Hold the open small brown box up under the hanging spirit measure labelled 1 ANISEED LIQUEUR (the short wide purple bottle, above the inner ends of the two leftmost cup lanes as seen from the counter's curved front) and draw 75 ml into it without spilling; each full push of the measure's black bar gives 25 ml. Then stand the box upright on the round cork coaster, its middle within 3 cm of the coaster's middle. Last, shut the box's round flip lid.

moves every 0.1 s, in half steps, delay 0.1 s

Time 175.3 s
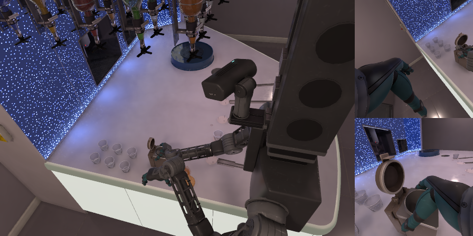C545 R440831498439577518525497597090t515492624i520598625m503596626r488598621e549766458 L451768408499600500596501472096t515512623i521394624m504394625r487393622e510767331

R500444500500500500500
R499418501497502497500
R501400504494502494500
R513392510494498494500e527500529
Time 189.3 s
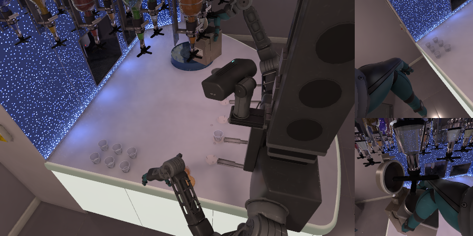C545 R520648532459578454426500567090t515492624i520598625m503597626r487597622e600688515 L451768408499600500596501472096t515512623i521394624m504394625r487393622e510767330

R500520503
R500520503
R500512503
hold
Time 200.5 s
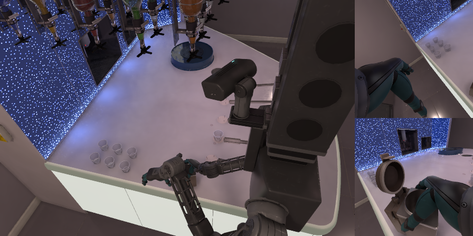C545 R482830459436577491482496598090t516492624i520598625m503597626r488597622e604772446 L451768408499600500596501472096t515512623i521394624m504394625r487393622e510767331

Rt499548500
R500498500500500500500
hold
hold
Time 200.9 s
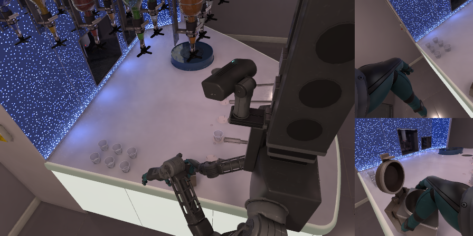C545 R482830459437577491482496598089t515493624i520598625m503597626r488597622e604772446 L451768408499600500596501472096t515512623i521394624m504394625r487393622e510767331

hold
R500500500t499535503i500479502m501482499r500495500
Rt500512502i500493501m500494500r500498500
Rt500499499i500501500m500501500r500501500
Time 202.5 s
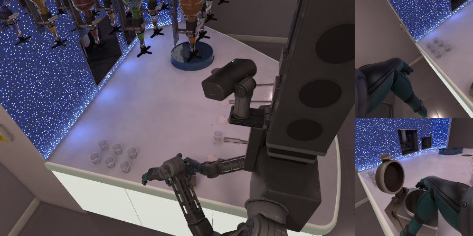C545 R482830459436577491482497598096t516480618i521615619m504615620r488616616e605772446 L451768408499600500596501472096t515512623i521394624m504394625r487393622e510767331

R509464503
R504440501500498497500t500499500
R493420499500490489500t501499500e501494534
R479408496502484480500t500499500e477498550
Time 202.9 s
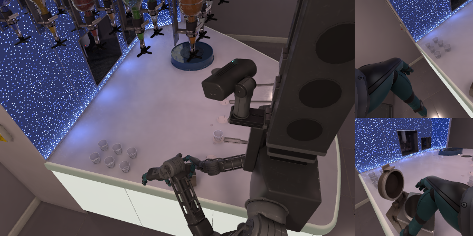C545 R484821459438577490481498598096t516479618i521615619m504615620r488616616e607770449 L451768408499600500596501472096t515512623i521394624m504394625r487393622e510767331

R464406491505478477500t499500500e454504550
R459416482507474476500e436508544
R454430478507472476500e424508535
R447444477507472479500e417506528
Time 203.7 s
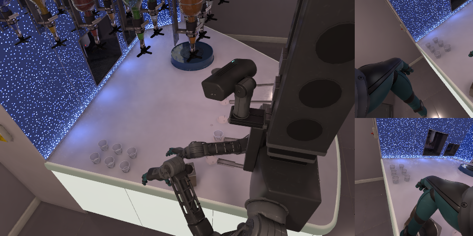C545 R466795448470593481447500585096t515479618i521615619m504615620r488616616e579772460 L451768408499600500596501472096t515512623i521394624m504394625r487393622e510767331

R516528454
R542522477
R559514496e558494514
R564508506
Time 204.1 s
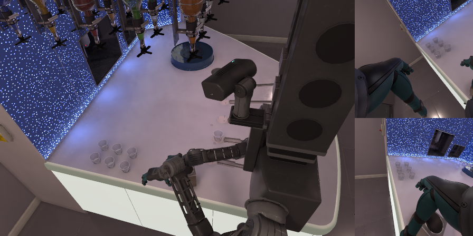C545 R471800440472594481445500584096t515479618i521615619m504615620r488616616e585773458 L451768408499600500596501472096t515512623i521394624m504394625r487393622e510767331

R564510511
R562516510
R555524509
R547530506
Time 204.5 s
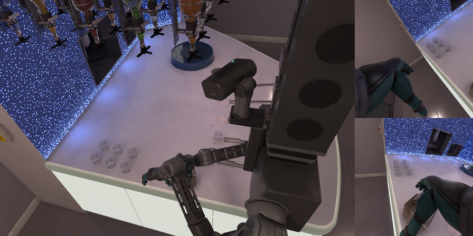C545 R484802442472594481445500584096t515479618i521615619m504615620r488616616e599770461 L451768408500600500596501472096t515512623i521394624m504394625r487393622e510767331

R537534505
R527532504
R518528504
R514526503e511494508
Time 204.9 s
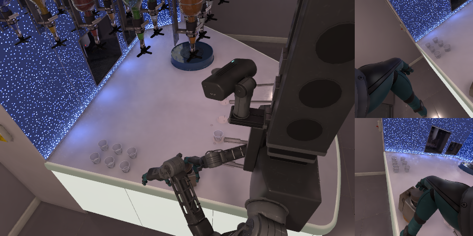C545 R491809443472594481445500584096t515479618i521615619m504615620r488616616e606767462 L451768408500600500596501472096t515512623i521394624m504394625r487393622e510767331

R510526501
R507524501
R506520500
R506514500
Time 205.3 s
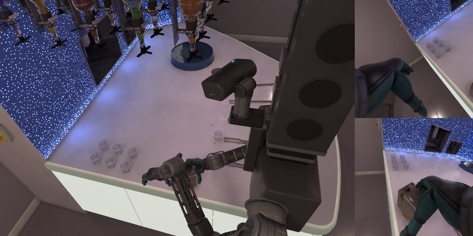C545 R494814443472594481445500584096t515479618i521615619m504615620r488616616e607767463 L451768408499600500596501472096t515512623i521394624m504394625r487393622e510767331

R503506500
hold
hold
R500490500
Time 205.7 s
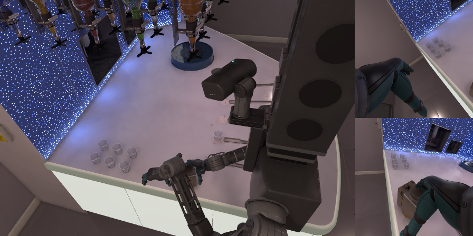C545 R494816443472594481445500584096t515479618i521615619m504615620r488616616e608767463 L451768408499600500596501472096t515512623i521394624m504394625r487393622e510767331

R500478503
R497458509
R496440518
R492434543e494488535
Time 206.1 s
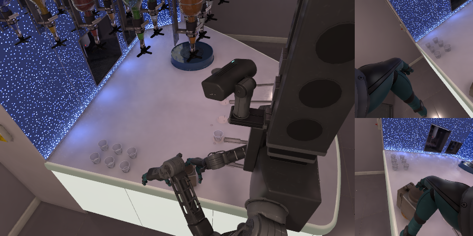C545 R494809445471594481445500584096t515479618i521615619m504615620r488616616e608766464 L451768408499600500596501472096t515512623i521394624m504394625r487393622e510767331

R488438564e491482550
R486446570
R488456558
R492470543
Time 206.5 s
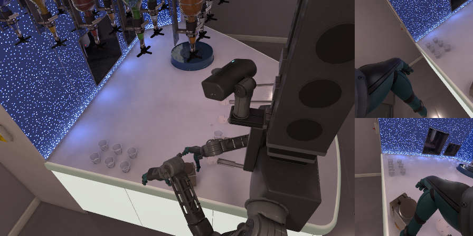C545 R491797457472594481445500584096t515479618i521615619m504615620r488616616e606763473 L451768408499600500596501472096t515512623i521394624m504394625r487393622e510767331

R495482528
R497492511
R500498503
hold
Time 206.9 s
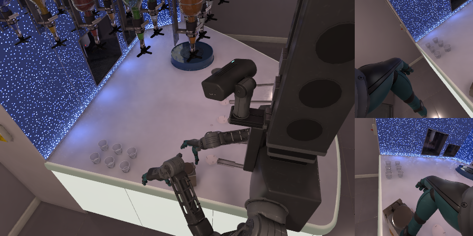C545 R491793462472594481445500584096t515479618i521615619m504615620r488616616e605762475 L451768408499600500596501472096t515512623i521394624m504394625r487393622e510767331

hold
hold
hold
hold
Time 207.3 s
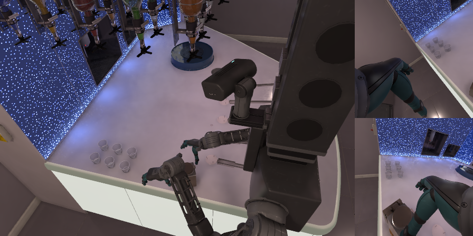C545 R491793462472594481445500584096t515479618i521615619m504615620r488616616e606761475 L451768408499600500596501472096t515512623i521394624m504394625r487393622e510767331

R497500500
hold
hold
hold
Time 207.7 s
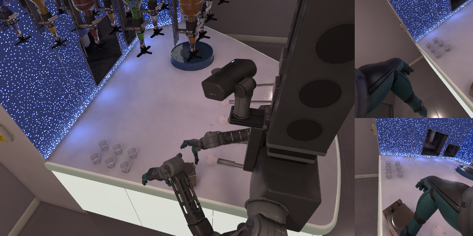C545 R490793462472594481445500584096t515479618i521615619m504615620r488616616e605762475 L451768408499600500596501472096t515512623i521394624m504394625r487393622e510767331

hold
hold
hold
hold
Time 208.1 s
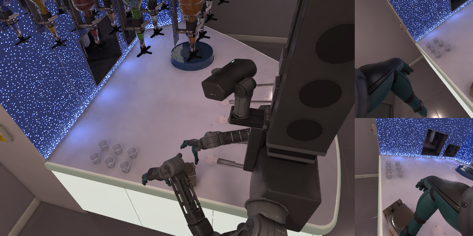C545 R490793462472594481445500584096t515479618i521615619m504615620r488616616e605762475 L451768408499600500596501472096t515512623i521394624m504394625r487393622e510767331

hold
hold
hold
hold
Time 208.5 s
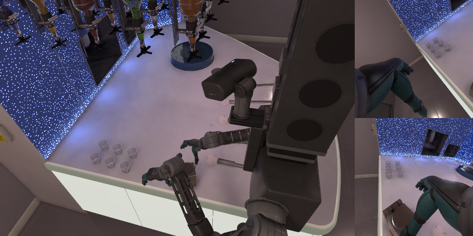C545 R490793462472594481445500584096t515479618i521615619m504615620r488616616e605762475 L451768408499600500596501472096t515512623i521394624m504394625r487393622e510767331

hold
hold
hold
hold
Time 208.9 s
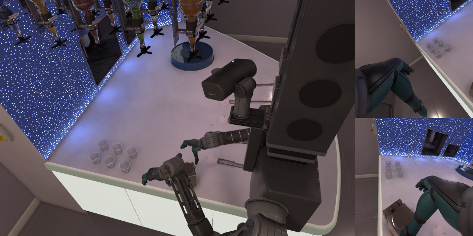C545 R490793462472594481445500584096t515479618i521615619m504615620r488616616e605762475 L451768408499600500596501472096t515512623i521394624m504394625r487393622e510767331

hold
hold
hold
hold
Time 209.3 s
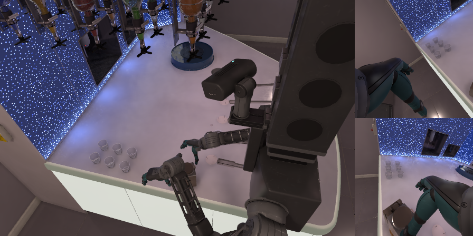C545 R490793462472594481445500584096t515479618i521615619m504615620r488616616e605762475 L451768408499600500596501472096t515512623i521394624m504394625r487393622e510767331

done
